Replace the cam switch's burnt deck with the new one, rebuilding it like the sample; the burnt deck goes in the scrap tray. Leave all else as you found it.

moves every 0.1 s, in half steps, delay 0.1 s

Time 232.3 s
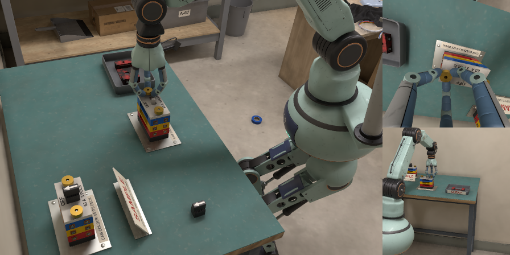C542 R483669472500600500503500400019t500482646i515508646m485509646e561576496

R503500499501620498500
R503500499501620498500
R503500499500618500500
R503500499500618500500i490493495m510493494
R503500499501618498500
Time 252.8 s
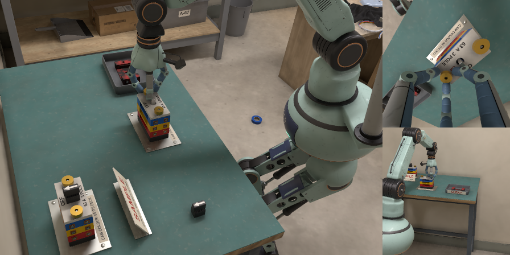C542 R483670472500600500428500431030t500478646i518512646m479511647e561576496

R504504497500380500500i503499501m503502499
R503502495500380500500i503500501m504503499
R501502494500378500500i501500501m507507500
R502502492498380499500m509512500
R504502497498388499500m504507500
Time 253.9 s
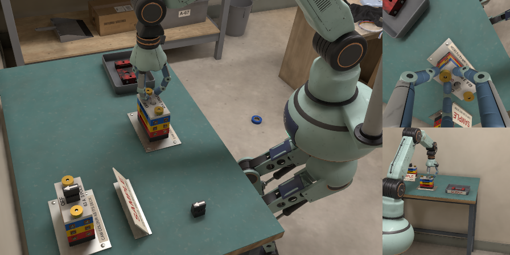C542 R484670472501600500567499426030t500477647i520512646m482513646e560576495

Rm502496501
Rt500505500i496497500m503497500
Rt500500499i495497500m504497500
Ri495497500m504497500
Rt500502500i499499500m500499500
Rt500506498i496498497m504498497
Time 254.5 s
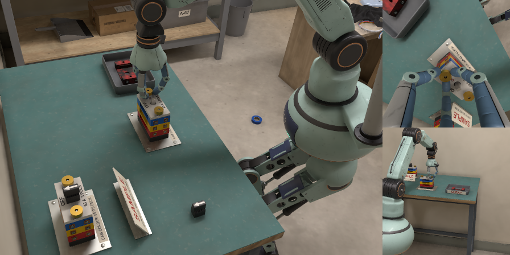C542 R484669472501600500567499426022t500479647i516509647m485508647e560576495

Rt500510497i492496495m508496495
R500502500500508500500t500511496i489494494m511494494
R500502500500548500500
R500502500502592501500t500509496
R500502500502614501500m509493495
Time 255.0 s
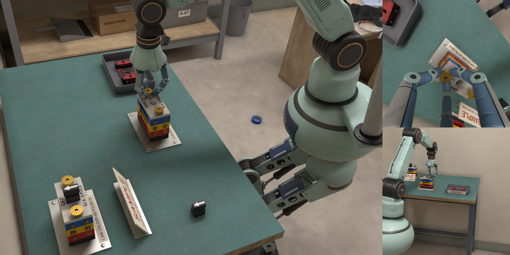C542 R483670472501600500547499412019t500482647i515508646m486509646e560576496

R500502500500620500500m509492495
R500502500500618500500
R502502501501620498500
R503502499501620498500
R506502496501620498500
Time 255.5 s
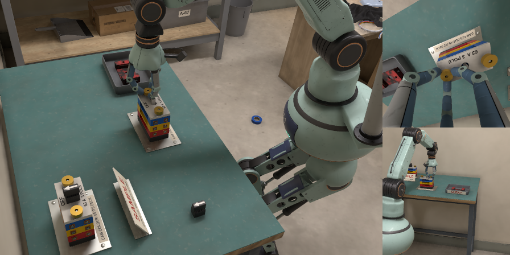C542 R482670473500600500444500417021t500480647i519509647m489509645e560576496

R512504493499622497500
R506504496500620500500i488495495m509495495
R504504497501622498500t500507497i492493496
R502502496501620498500
R502502496500618500500
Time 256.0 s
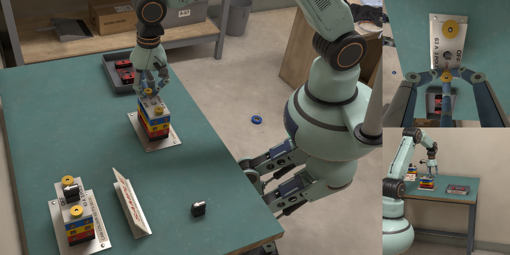C542 R483670472500600500403500524019t500483646i516508646m486510646e560576496

R502504496500620500500
R502504496500618500500
R502504496501620498500
R500504496501620498500t499506497i489497496m510491494
R499504497500620500500
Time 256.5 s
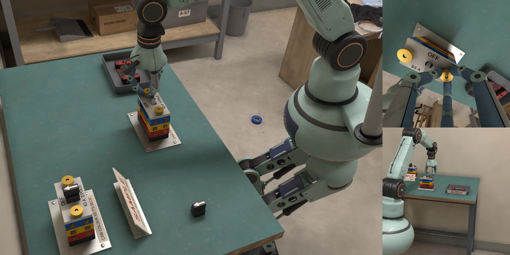C542 R484670472500600500467500595019t500483646i518506646m487511646e561576496

R499504497500618500500t499506498i489499496m510490494
R499504497500620500500
R499504497501620498500
R498504499501612498500
R498504499500570500500t499506498i488499496m510489494
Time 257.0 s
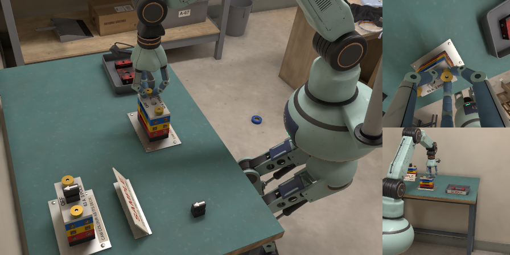C542 R484670472500600499576500566019t500483646i519507647m488510645e561576496

R499504502502526501500t499506498i487499496m512490493
hold
Rt499506498i486500496m510491494
Rt499504498i490498497m507494496
Rt500501500i496500499m503498499
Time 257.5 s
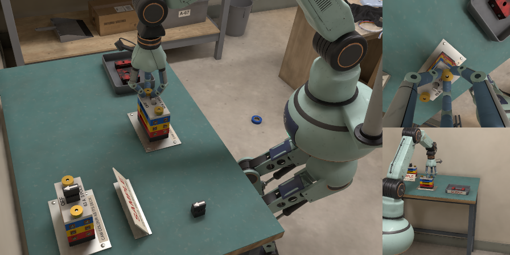C542 R484670472500600500583500556019t500483646i519507647m488509645e561576495

Rt500499500i501500500m499501500
Rt500497500i503502500m498502500
Rt500495500i504503500m496502500
Rt500492500i504504499m493503500
Rt500492501i501503499m494502501
Rt500492501i499503499m495502501
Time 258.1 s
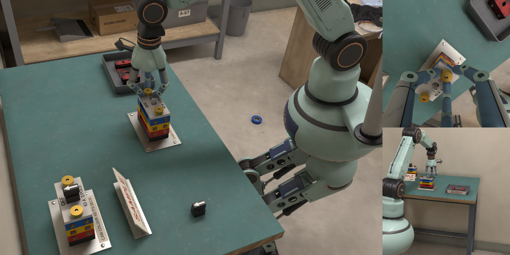C542 R484670472500600500583500556029t500478645i523510647m483511645e561576496

R498500499t500494502i499502500m495501501
R498488499t500495502m495501502
R501472498t500501500i497499499m501499500
R504462491500494500500t500507498i493496497m508496497
R509464478500488500500t500510497i489494496m512493495
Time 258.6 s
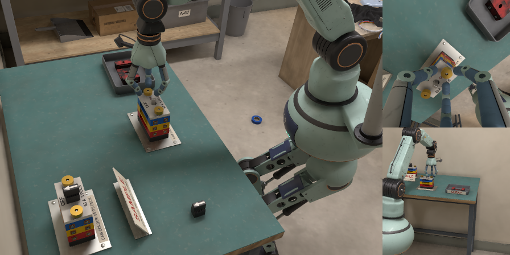C542 R484665471500600500582500558031t500475646i519511645m481511646e562574496

R522478449500474500500t500500501i502502502m498501501
R535492422500460500500
R544500404500450500500
R544500399498448499500i503501500m497502501
R545500397498446499500
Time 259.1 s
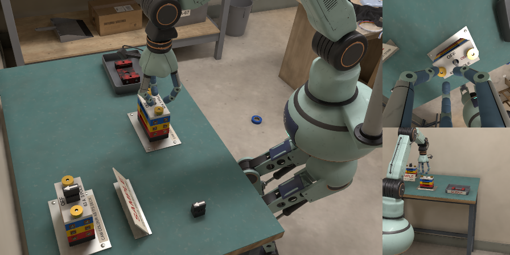C542 R492662453500600500560500580032t500475647i521512647m479512647e565573491

R545500397500446500500i501500500
R548502396500446500500
R548502396498448499500
R544500399498448499500
R545500397498446499500
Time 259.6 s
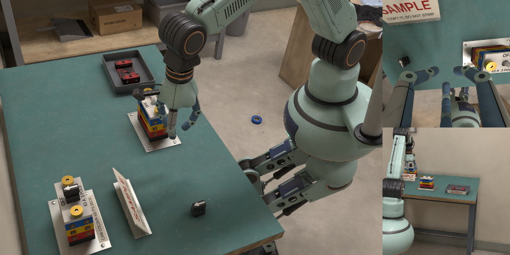C542 R504662426500600500514500599034t500475647i522512647m479512647e568575480

R545500397498448499500
R545504402500450500500
R542516407500452500500
R536534420498458499500
R522566449498474499500
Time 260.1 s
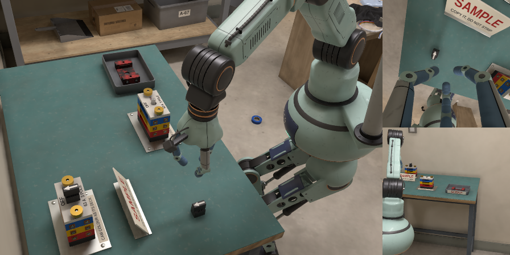C542 R516665399500600501467499594034t500475647i522513647m479512647e570581465

R511588477498488499500
R503578495498496499500
R500554500
R499526502
R500508500499500502500
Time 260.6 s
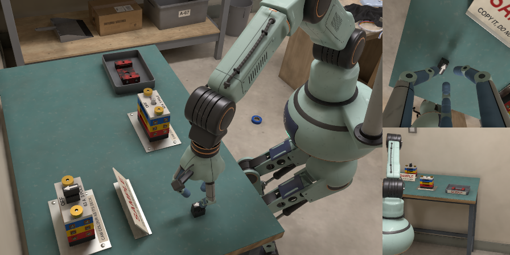C542 R518682394500600500458500591034t500475647i522513647m479512647e568589458

hold
hold
Rt500496500i497499501m503499501
hold
Rt500496499i497498500m503498500
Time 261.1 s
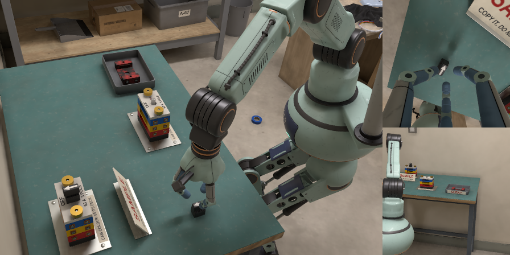C542 R518683394500600500458500591034t500473647i521512647m480512647e568589458

Rt500496499i496497499m504497499
Rt500497500i496497499
hold
Rm502499500
hold
hold
